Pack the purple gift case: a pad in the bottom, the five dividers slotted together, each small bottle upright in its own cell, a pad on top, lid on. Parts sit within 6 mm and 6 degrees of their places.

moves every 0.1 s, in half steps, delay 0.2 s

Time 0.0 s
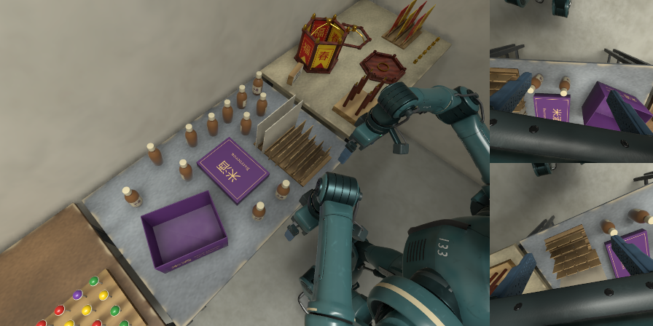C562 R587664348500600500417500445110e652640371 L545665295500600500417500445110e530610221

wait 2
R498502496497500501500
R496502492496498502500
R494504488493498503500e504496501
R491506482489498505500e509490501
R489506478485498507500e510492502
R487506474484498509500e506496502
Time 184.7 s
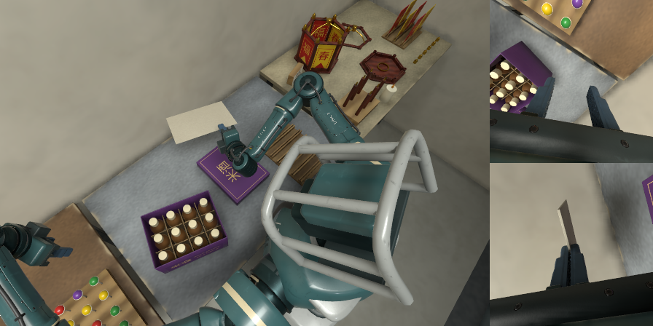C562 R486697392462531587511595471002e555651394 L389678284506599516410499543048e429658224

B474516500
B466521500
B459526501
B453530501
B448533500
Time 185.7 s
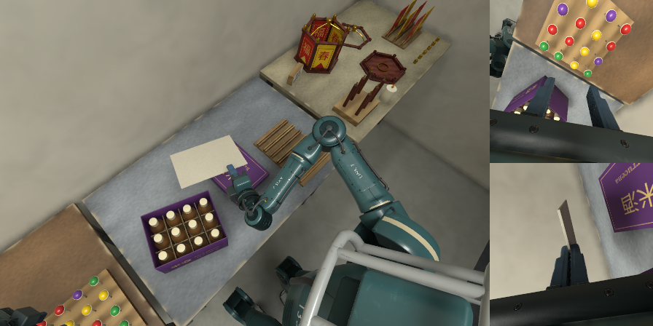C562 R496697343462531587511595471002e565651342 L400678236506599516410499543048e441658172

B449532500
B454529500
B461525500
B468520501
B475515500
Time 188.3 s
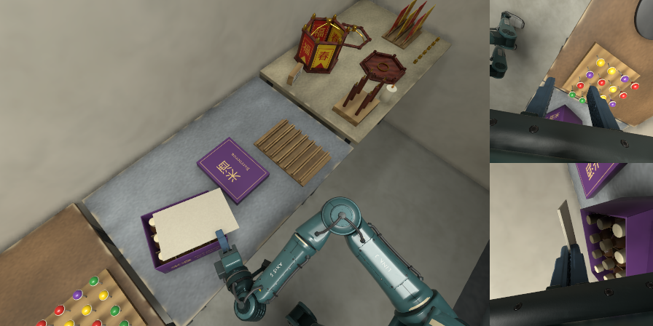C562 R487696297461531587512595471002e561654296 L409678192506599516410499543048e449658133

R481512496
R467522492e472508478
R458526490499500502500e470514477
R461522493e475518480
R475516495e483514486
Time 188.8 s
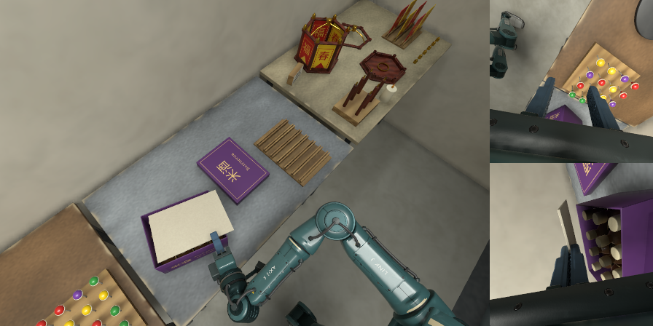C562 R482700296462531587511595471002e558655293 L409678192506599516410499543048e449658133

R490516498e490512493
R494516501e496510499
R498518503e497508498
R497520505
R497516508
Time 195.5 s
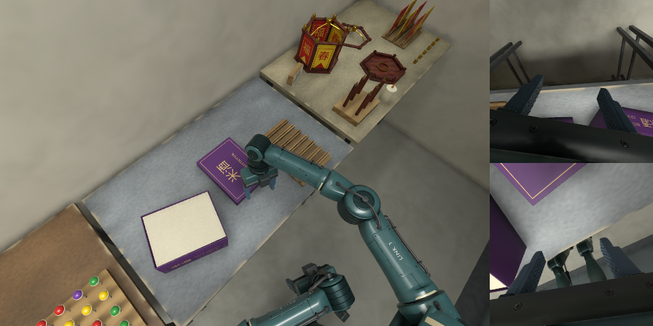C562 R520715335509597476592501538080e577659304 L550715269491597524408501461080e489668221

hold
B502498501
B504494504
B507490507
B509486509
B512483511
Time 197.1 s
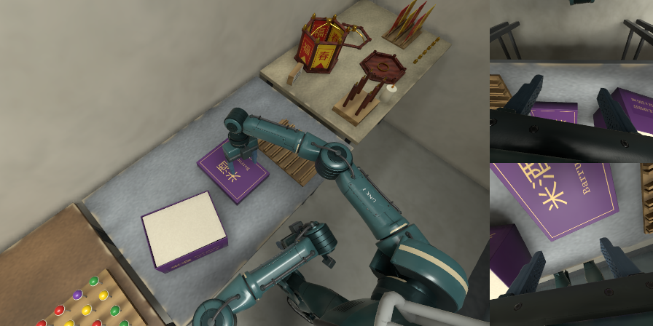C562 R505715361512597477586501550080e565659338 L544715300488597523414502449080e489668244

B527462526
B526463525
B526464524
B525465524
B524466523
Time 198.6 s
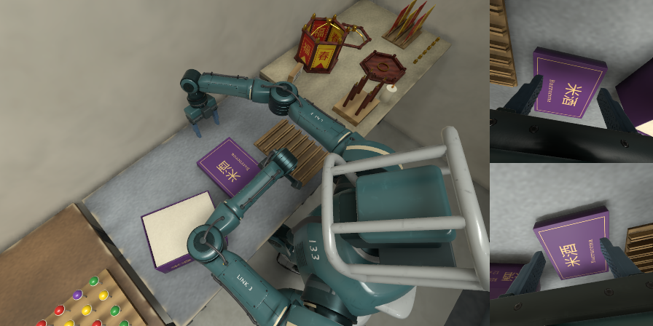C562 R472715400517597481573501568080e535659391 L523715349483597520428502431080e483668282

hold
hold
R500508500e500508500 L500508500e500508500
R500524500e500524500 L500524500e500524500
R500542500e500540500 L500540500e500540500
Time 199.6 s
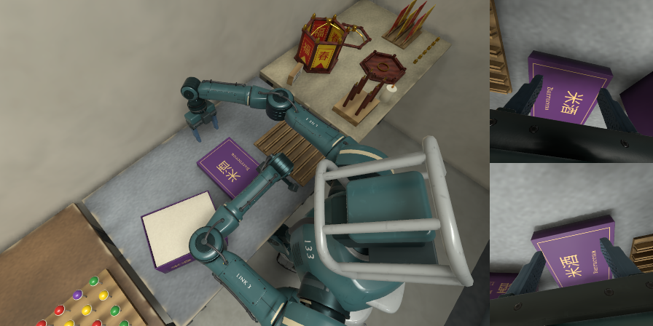C562 R471726401517597481573501569080e535669392 L523726350483597520428502431080e483678283

hold
hold
hold
hold
hold
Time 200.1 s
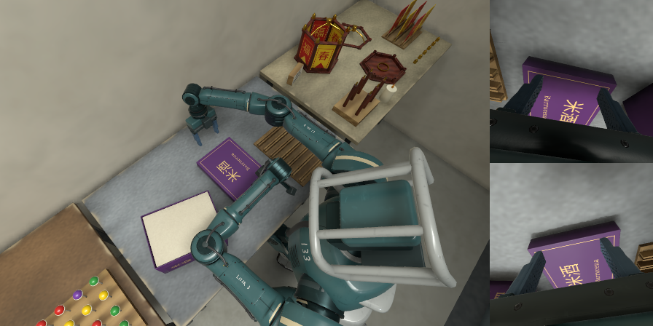C562 R471731401517597481573501569080e535676393 L523731350483597520428502431080e483684283

R501512498 L500514500
R501528498 L500530500
R502552497 L498552499
R503568495 L496568499
R503570495 L497572501
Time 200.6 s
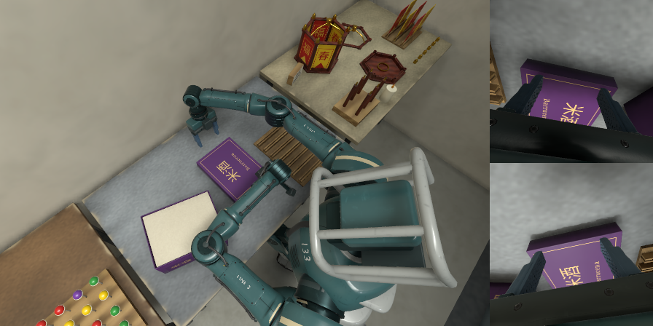C562 R472734401517597481573501569080e535677393 L523735350483597520428502431080e483686283

R503560495 L496560502
R507540490 L490534508
R512520486 L484512513
R516506484 L481500514500498500500
R514504483500498500500 L483498515
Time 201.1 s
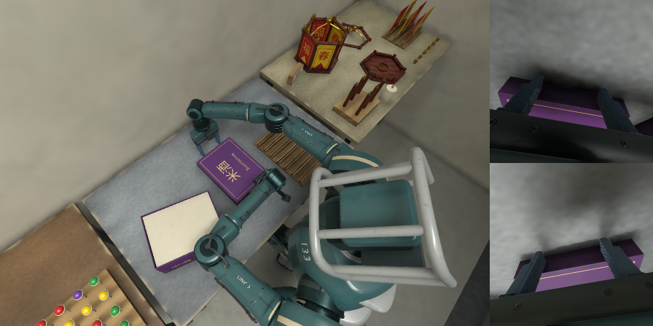C562 R473750399517597481573501569080e535685392 L521750351483597520428501430080e484694282

R513504482 L478496514
L478496514
hold
hold
R513496482e497492501 L478488514
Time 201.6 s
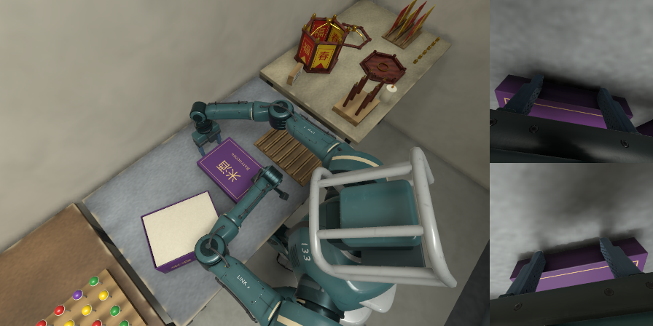C562 R474750398514598483573501569080e539685396 L520750352486597517428502430080e484694282

R513484482 L478476514e493480500
R515464486493502493500 L478456511505502506500
R520446492493508493500 L474438509505506506500
R530436502495518494500 L467428506507518507500
R541434511495528494500 L462426503507528507500
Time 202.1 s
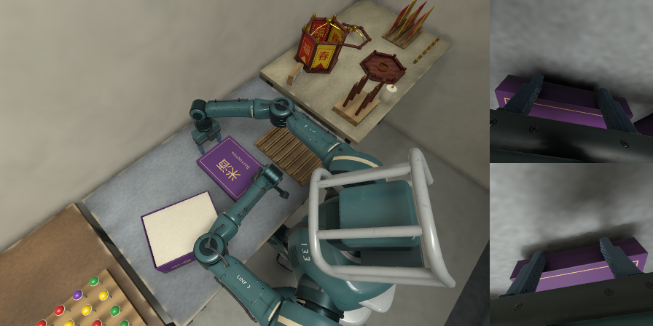C562 R474746399514598483573501568080e540682397 L520746352486598517427502431080e483691282

R547434513492532494500 L459426503507532505500
R548432511492532494500 L458426505507534505500
R549434510492534494500e549470527 L457428506508534506500
R547434503492532494500e546470522 L457430506508534506500
R543438494492532494500e544476518 L453434504508534503500
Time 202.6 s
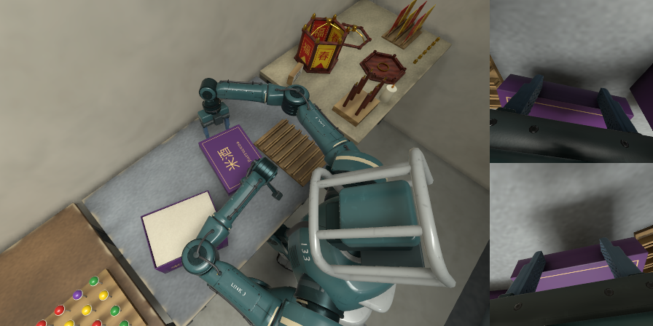C562 R482728406508598480588502547080e551674405 L515728349491597521412502453080e477682276

R539446483492532494500e546482515 L451440497508536503500
R533454470491532496500 L445448491508536503500
R527460458492532497500 L443456485508536503500
R518472442492532497500 L437468478509536501500
R511480428491532499500 L432476468509536501500
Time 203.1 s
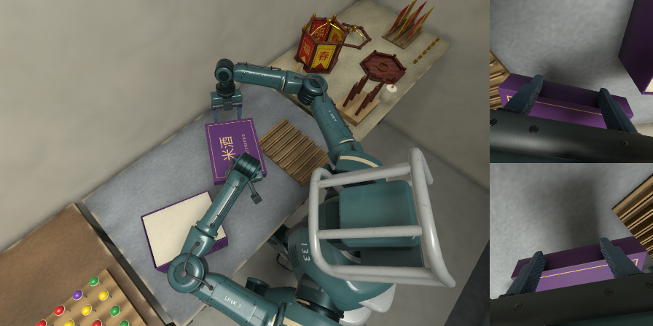C562 R492712409502597477599502515080e565668410 L504712344498597524401502484080e471676267

R504488413491532499500 L428486460509536501500
R498494404491532499500 L426492456509538501500
R496496397490532500500 L427496454509538501500
R494498393492532502500e503492499 L428496457507538500500
R493496391492534502500e492488497 L431496459508538498500
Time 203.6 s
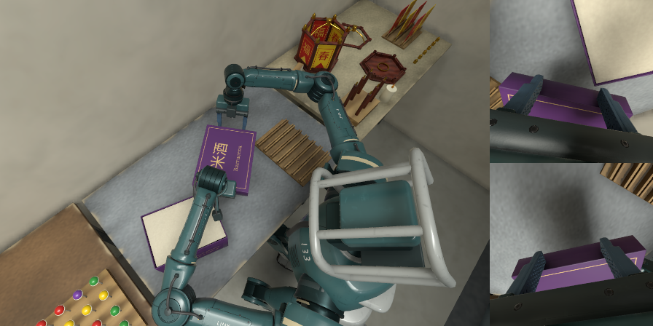C562 R495708395494597478598501481080e572667411 L485708331505597524402501518080e464677248

R490496388492534502500e482490495 L433498463508538498500
R487496389491534503500e476490493 L435498464508538498500
R485496388492534504500e468486490 L440498468508538498500
R484496387492534504500e457482485 L440498471508540498500
R480496384492534504500 L443498473507540497500
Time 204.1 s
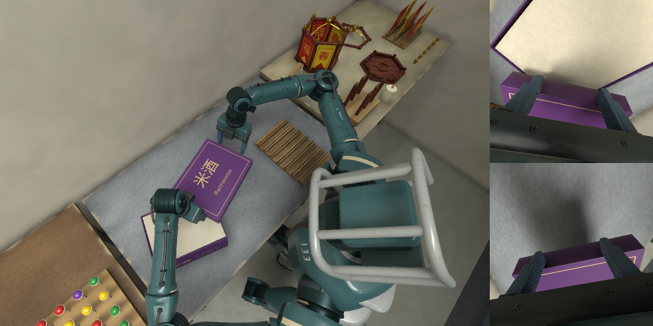C562 R495708372487597480586501450080e571664411 L463708315512597521413500549080e463679233

R479496383492534504500 L445498474508540496500
R474496382493534507500 L448496476508540496500
R470494382493536507500 L450498477508540496500
R468494385493536507500e423468449 L453498480505540496500
R466494391493532507500e425466440 L461500483505536496500
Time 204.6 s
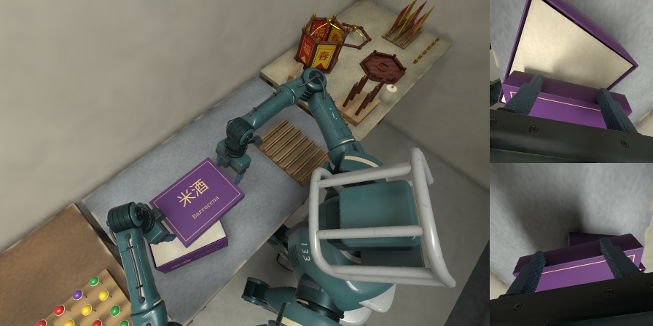C562 R493708346482597486565501424080e557659405 L443708303517597517434499575080e463678229

R466494401494528508500 L469498486505532496500
R469494425494522508500 L482498495505526493500
R472494449494514508500 L496500502505518493500
R478494472
R480494486494502508500 L516498511503506495500
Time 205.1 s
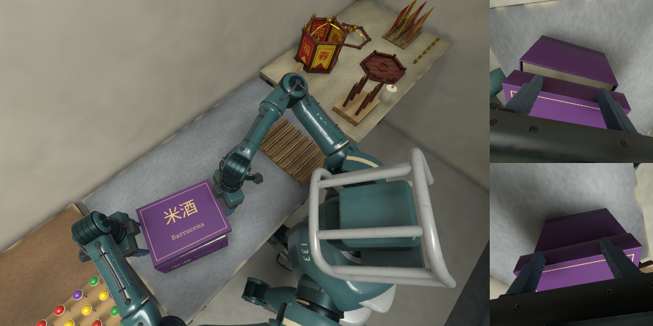C562 R489708322479597491542500409080e539651391 L428708295521597512457498590080e463676233

hold
R480494494 L519498515
hold
hold
hold
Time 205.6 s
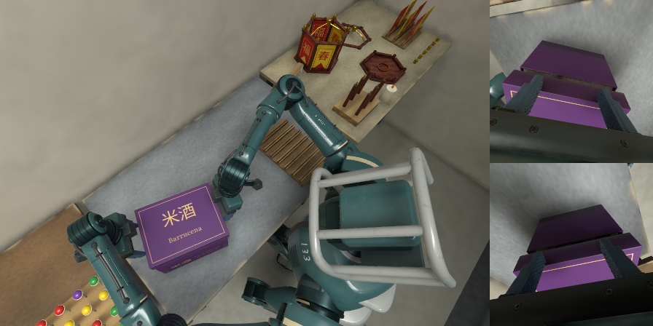C562 R488708320479597491539499408080e538651389 L427708294521597511460498592080e463675233

R481498496493500510500 L520498516499504494500e502492508
R482502497488500511500 L521496519496502495500e501482513
R483506500488500511500 L522500520496502495500e501488513
R482510497492500509500 L522506518499504494500e499496512
R480510494494500508500 L519512515500504493500
R478506492 L518510513
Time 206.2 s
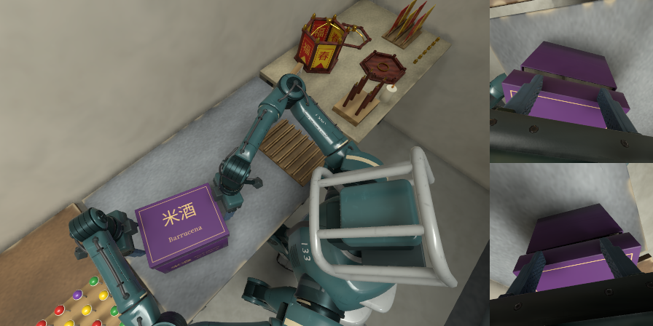C562 R488709320478597486539496408080e539653392 L427708295520598507460501591080e463672235

R480500491 L519506511
R480498491 L519504511
R480500491 L519510511505504493500
R480502491500502507500 L519516511507504493500
R481506492503502507500 L521520512510504492500
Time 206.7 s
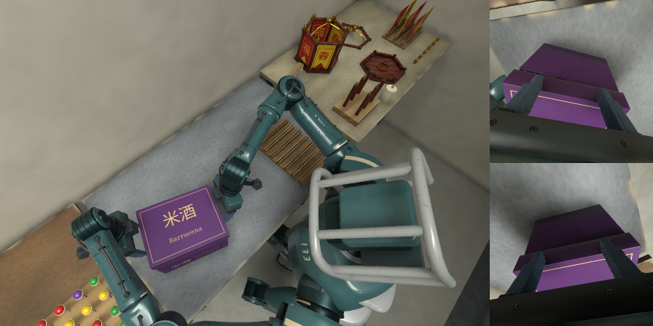C562 R488712320478596485540495408080e539655392 L427710295520598506460503591080e463673235

R480508494503500507500 L520522514
R480514494 L521526515507504493500
R480518494500500507500 L520528516
R480518494 L521524515506504492500
R480514494 L521518515
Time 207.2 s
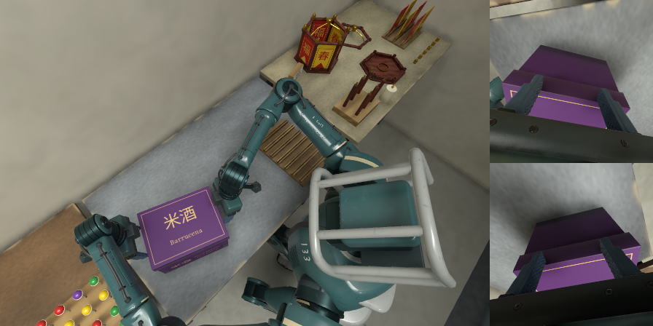C562 R488716320479597488540497408080e537655391 L427715294520598510460499591080e463676232

L521510515
hold
R480496494
hold
R482496495 L520502514
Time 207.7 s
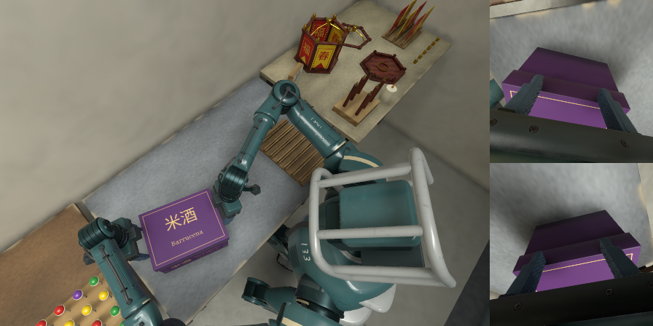C562 R488720320479597489540498408080e536657390 L427719294520597510459499591080e463679231

R490496498 L512500511
R498494499499502509500e508488503 L504498505
R508484503 L494488498503502495500
R511474505 L489476495504500498500
R489472505 L503470507
R466480500 L523474523501500498500
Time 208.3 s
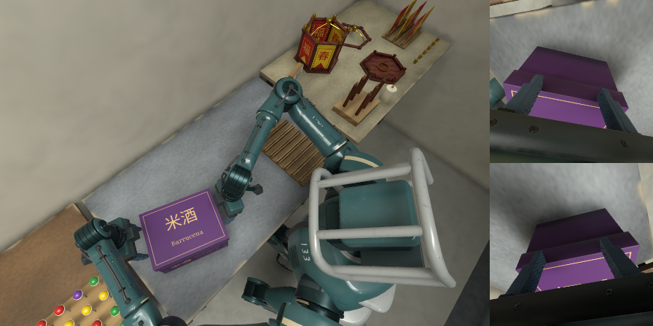C562 R489717320476596489539499408080e538654392 L425717294522597512460498592080e463678232

R453496497 L533492533
R455510498 L533508533e498500506
R471518499 L521518522
R490518500 L507520507
R498512499 L502514501
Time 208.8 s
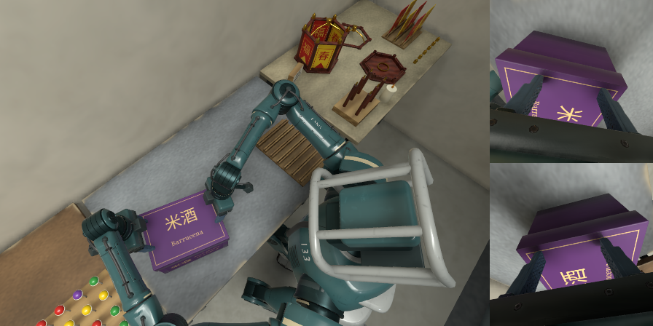C562 R480716320476596489539499408080e534656388 L432716301523596513460498592080e463677234

hold
hold
R504496498 L498498496
R511484498 L494484491
R521458498 L486458481
R531436497e521460505 L483436476
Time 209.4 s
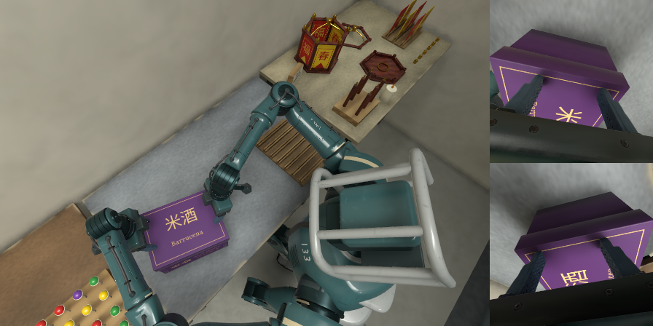C562 R480717320476596489539499408080e534656388 L432716301523596512460498592080e463677234

R537422496 L477422470
R541416494 L477416467e504446501
R539418496 L478418468e505442506
R535428495 L482428470e507446507
R524450497 L485450480e507460507
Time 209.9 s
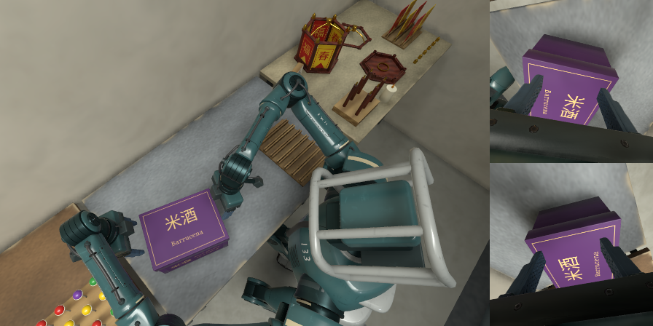C562 R488700319475596489539499408080e540647390 L427700294523596513460497592080e463668233

R514470497 L489470488e505472506
R506486499 L496488495
hold
R500500500
L500500500
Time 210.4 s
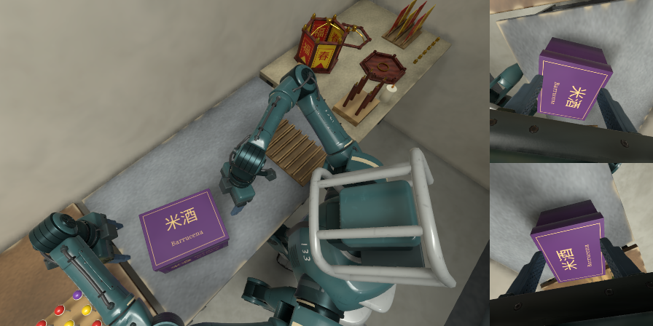C562 R494688318475596489539499408080e544642390 L424688289523596513460497592080e465659235

hold
hold
hold
R498502499
hold
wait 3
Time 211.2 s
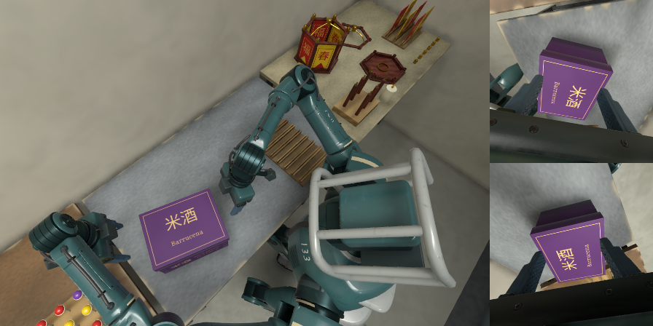C562 R494688318475596489539499408080e544642390 L424688289523596513460497592080e465659235

hold
hold
hold
hold
hold
